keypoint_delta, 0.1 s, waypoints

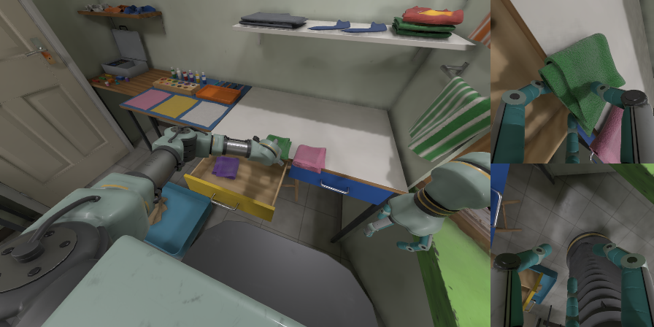R 383 461 163, 0 100 0, -38 0 -93, 72, tips 0 -44 146, 38 22 147, -38 22 147. L 136 566 566, 27 70 66, 27 -72 64, 64, tips 0 40 146, 35 -19 147, -35 -19 146. Base. Head 22 48. Camera 1321, 0 75 67, 100 0 0

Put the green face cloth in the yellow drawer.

R500500499501499506497500497t500501500i501500500m499501499 L502508504500499500500499501t500500500i500500500m500500500 B499500500 E499500
